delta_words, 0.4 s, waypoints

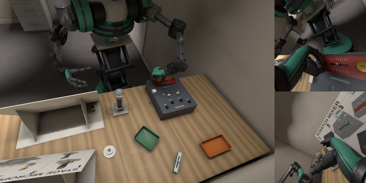R -222 531 550, 99 -16 2, 2 0 -100, 96, tips 15 -12 123, 21 106 124, 4 106 125, -13 107 122, -28 104 102. L 178 641 651, -2 100 -2, 79 0 -62, 26, tips 15 -26 124, 24 -66 125, 6 -67 125, -10 -41 66, -22 -39 59. Base. Camera 744, 6 76 65, 100 -8 0

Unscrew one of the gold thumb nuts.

R right 0 L right 1 away 1 tipaway 1 cw 10 tipright 1 close 5t500494500i499500500m500500500r500500500l500500500 B500500500
